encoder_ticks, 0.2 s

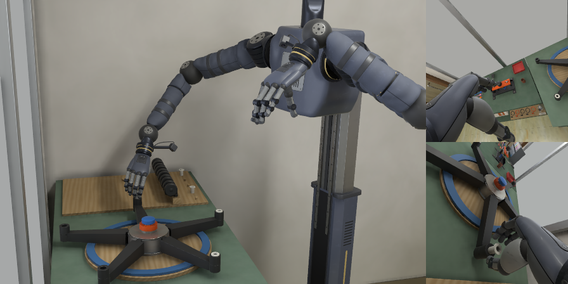R joints 54 60 -97 77 138 -18 -92, 516 -345 96, 20 -5 -98, 52 85 6, 36, tips 15 21 124, 21 72 125, 4 73 125, -13 73 122, -28 75 109. L joints 43 72 -13 130 71 -96 42, 440 330 509, 0 0 -100, -100 0 0, 96, tips 15 12 123, 21 -106 124, 4 -106 125, -13 -107 122, -28 -104 102. Torso joints 901. Base. Camera 1241 1353 796, -50 -82 -27, -86 52 2
2659,2731,943,2921,3617,1848,997,36,15,21,124,21,72,125,4,73,125,-13,73,122,-28,75,109,2538,2863,1895,3524,2861,951,2525,96,15,12,123,21,-106,124,4,-106,125,-13,-107,122,-28,-104,102,901,0,0,2048

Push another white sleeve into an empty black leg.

2709,2746,911,2928,3598,1802,1054,36,15,21,124,21,72,125,4,73,125,-13,73,122,-28,75,109,2540,2861,1893,3524,2860,951,2524,96,15,12,123,21,-106,124,4,-106,125,-13,-107,122,-28,-104,102,901,0,0,2048
